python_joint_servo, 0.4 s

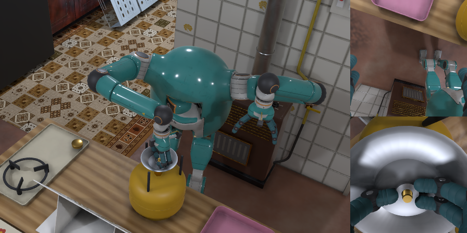R joints 129 44 -84 92 109 -87 30, 488 -10 252, 3 0 -100, 71 70 3, 18, tips 0 -21 129, 12 14 131, -12 15 131. L joints 137 93 -75 104 -58 115 -41, 394 319 417, 0 0 -100, 0 -100 0, 126, tips 0 75 145, 12 -74 147, -12 -74 147. Torso joints 414. Base. Camera 1617 259 1524, -73 -15 -66, -25 96 7
right.servo_j([2.249, 0.767, -1.468, 1.599, 1.896, -1.518, 0.527])
right.gripper.move(0.018)
right.move_thumb(0.000, -0.021, 0.129)
right.move_index(0.012, 0.014, 0.131)
right.move_middle(-0.012, 0.015, 0.131)
left.servo_j([2.392, 1.623, -1.302, 1.818, -1.018, 2.007, -0.720])
left.gripper.move(0.126)
left.move_thumb(0.000, 0.075, 0.145)
left.move_index(0.012, -0.074, 0.147)
left.move_middle(-0.012, -0.074, 0.147)
torso.move(0.414)
base.move(0.000, 0.000, 0.000)

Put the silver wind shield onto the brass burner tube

right.servo_j([2.245, 0.767, -1.469, 1.602, 1.891, -1.514, 0.529])
right.gripper.move(0.026)
right.move_thumb(0.000, -0.025, 0.129)
right.move_index(0.012, 0.019, 0.131)
right.move_middle(-0.012, 0.019, 0.131)
